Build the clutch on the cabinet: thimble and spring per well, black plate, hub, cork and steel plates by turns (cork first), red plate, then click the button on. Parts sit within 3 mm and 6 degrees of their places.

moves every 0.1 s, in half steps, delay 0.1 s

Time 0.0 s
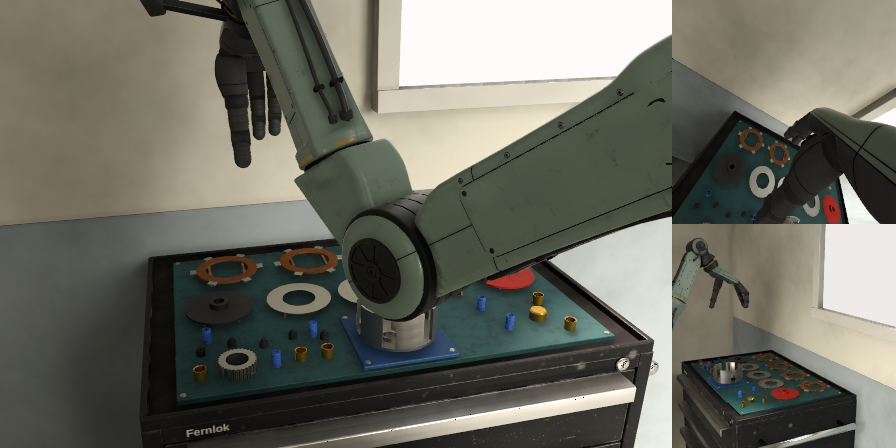C521 R470550450500600500493500600115t519487648i527625649m505626650r484626645e515558380

hold
B501500504
B505500515
B509500529
R496502501 B513500541
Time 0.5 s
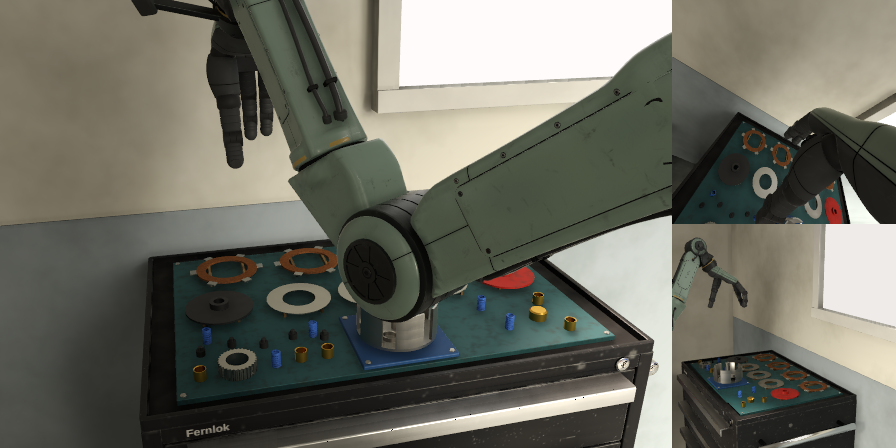C521 R466549448500600500490500599115t519487648i527625649m505626650r484626645e513558380

B515501550
B516501555
R499498497 B517501554
B516501548
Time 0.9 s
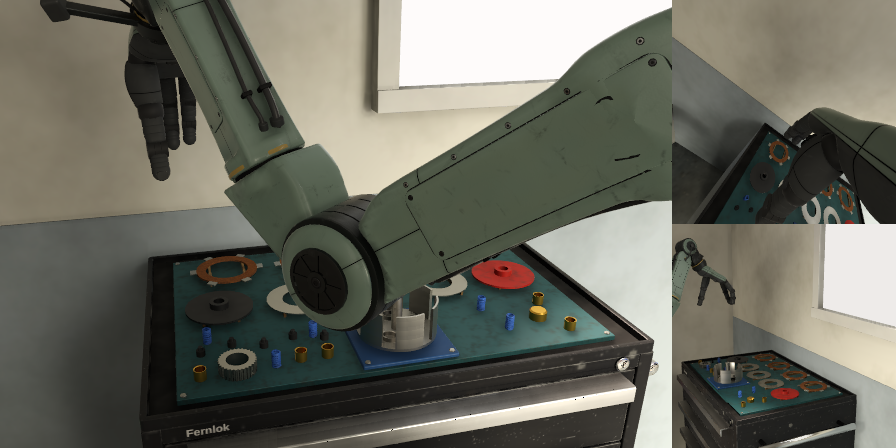C521 R443550437500600500475500597115t519487648i527625649m505626650r484626645e502558377

B513501540
B508500528
R502500501 B504500515
R504498501
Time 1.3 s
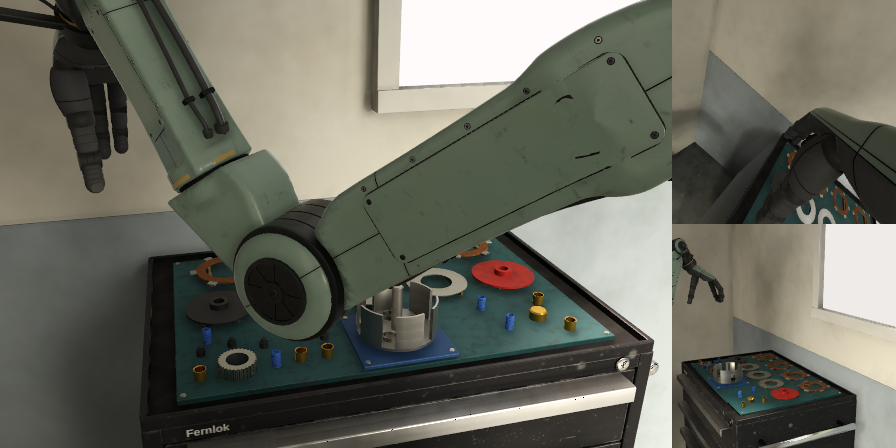C521 R428550427500600500464500593115t519487648i527625649m505626650r484626645e492558373

hold
hold
hold
hold
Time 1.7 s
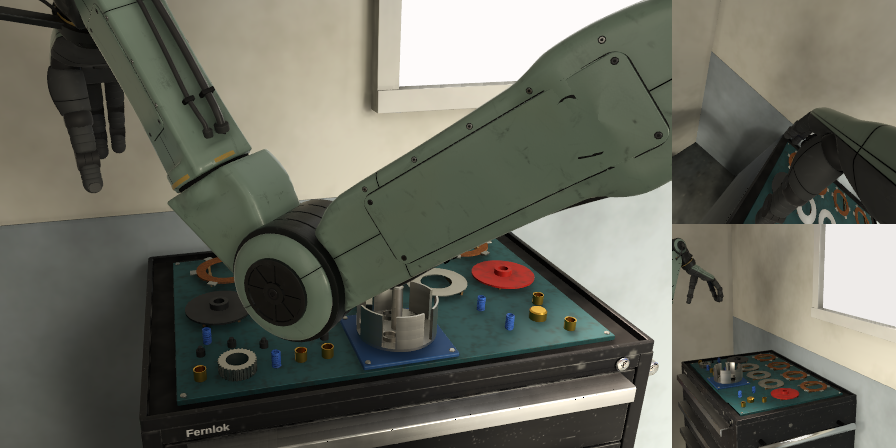C521 R429550426500600500464500593115t519487648i527625649m505626650r484626645e492558373

R500500500
hold
hold
hold
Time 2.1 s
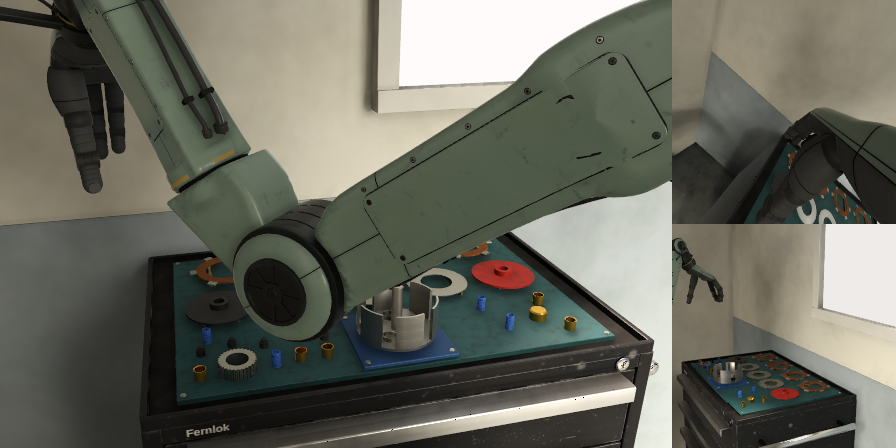C521 R428550427500600500464500593115t519487648i527625649m505626650r484626645e492558373

hold
Rm500498500
Ri497500500m500477498r500488501
Ri495500500m501448482r500451492
Ri493500499m502435455r501430465
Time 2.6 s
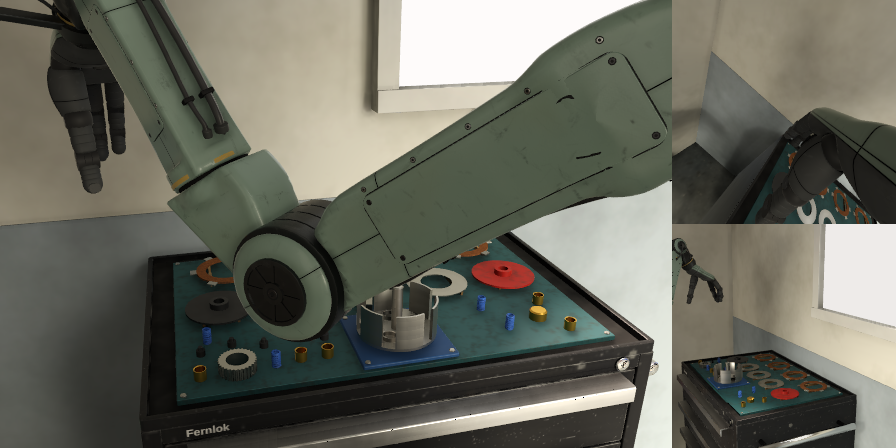C521 R428550427500600500464500593112t519487648i526625649m505611649r484619646e492558373

Rm502453449r503440438
Rm502479464r502471444
hold
Rm500498492
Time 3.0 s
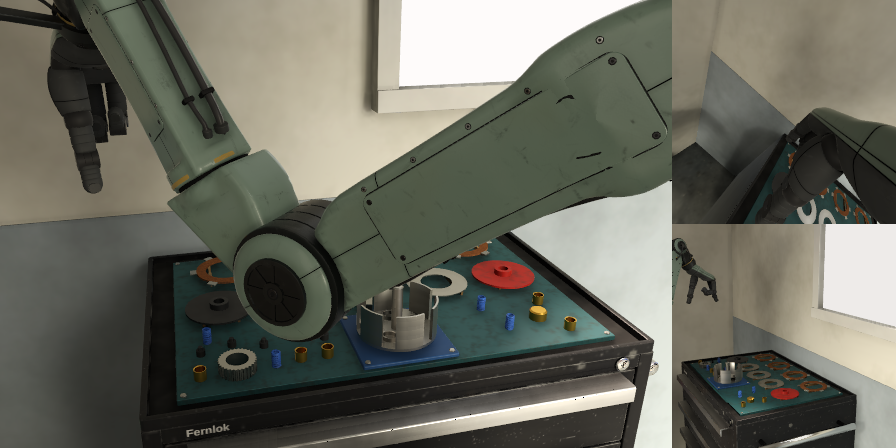C521 R428550427500600500464500593081t520487647i520621650m508553597r486548585e492558373

Rm500500494
R507502500503500502500
R514506500508498506500i500501500
R538518502505500506500t500503501i500497500
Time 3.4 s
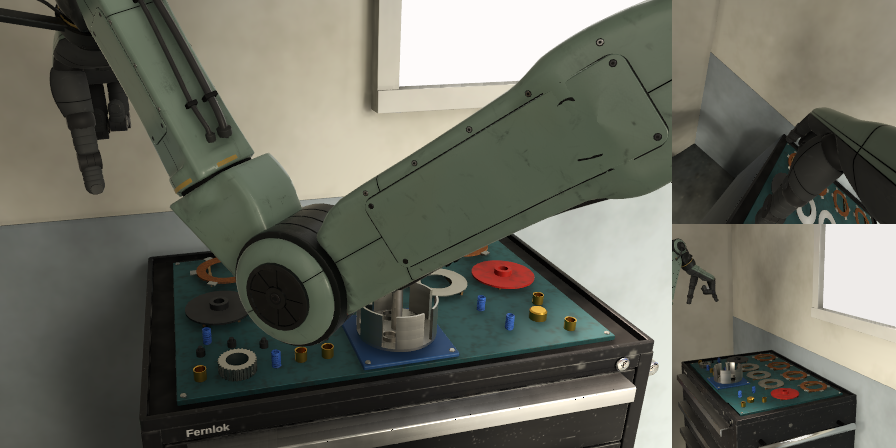C521 R429550427499600502464498593081t520487647i520621650m508553590r487548580e492559373

R569534506t500507501i500494500
R589544508500504500500t500510501i500491500
R595546509499508497500t500511500i500490500
R594546508498508496500t500510500i500490500
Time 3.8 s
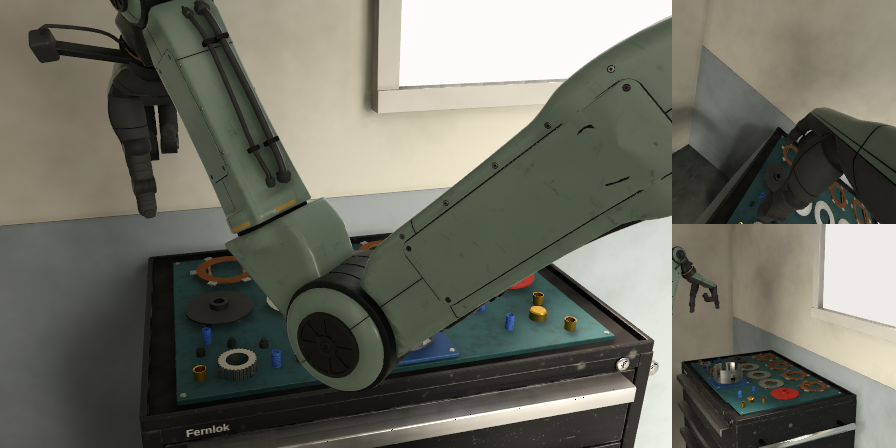C521 R445558428496600504466495594068t520496649i520613650m508553590r487548580e503569371

R594548508497506498500t500510500i500489500
R595548509497506498500t500511500i500489500
R596546508498506496500t500512500i500489500
R596546508498506496500t500511500i500490500
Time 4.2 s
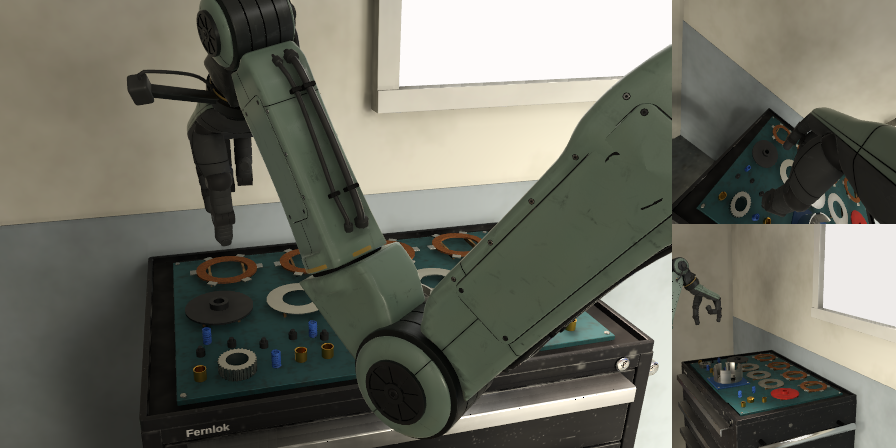C521 R466568430498600502470497595048t520509649i520599650m508553590r487548580e518580369

R595546507497506498500t500510500i500495500
R592544507497506498500t499500500
R585542507498506496500t500509499i500489498m500500498r500500498
R566532506t500499500i500499500m500499500r500500499
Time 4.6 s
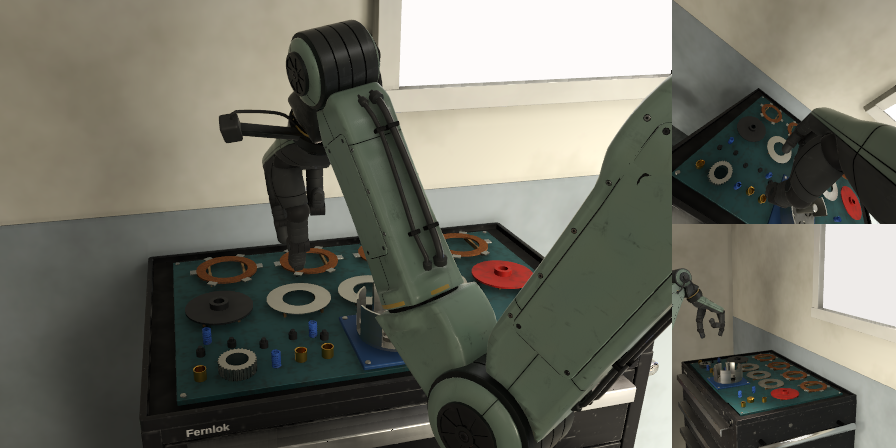C521 R486578431499600500474499597036t519517649i520592650m508553590r487548580e533588365

R541520504498504499500t500504500i499501500m500500501
R521512502m500500501r500500501
R507506500
R503502499501500498500
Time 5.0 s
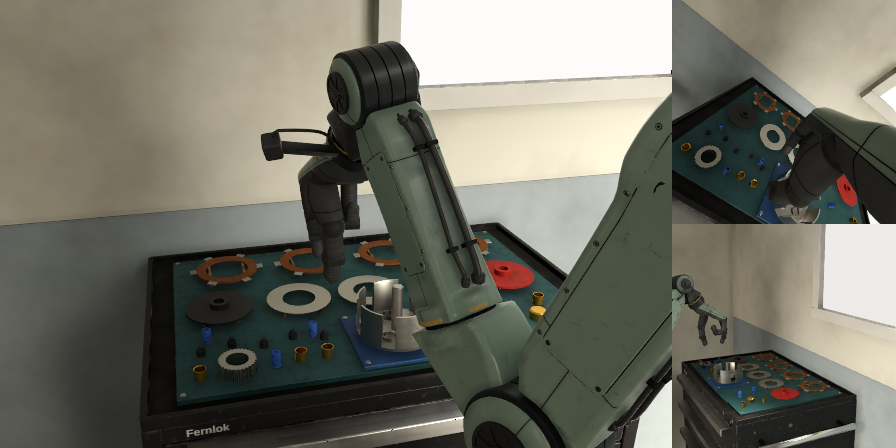C521 R495582432500600499477500597031t519521649i519591650m508552590r487548580e540591361

hold
hold
hold
hold
R499514502502504494500t500503500i500498500
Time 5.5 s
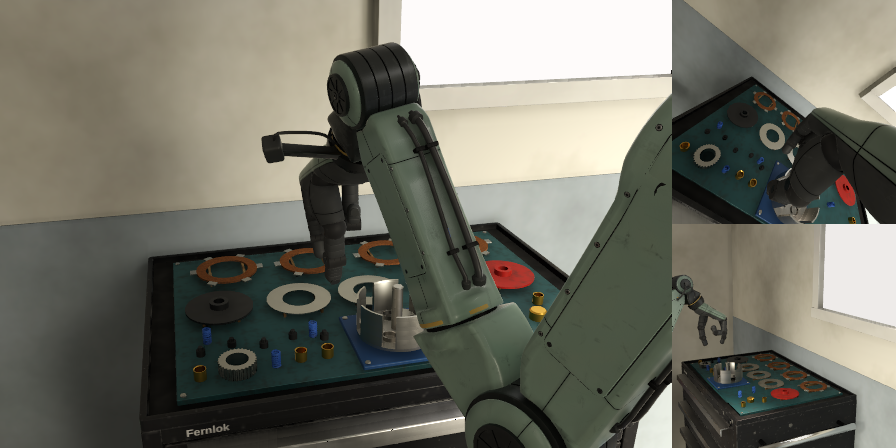C521 R495582432500600500477500597031t519522649i519591650m508552590r487548580e541591361

R497530501502508487500t500506500i500495500
R496546499502514479500t500509500i501492500
R494558498504518473500t500506500i501490500
R494564498505518472500t500504500i500496500
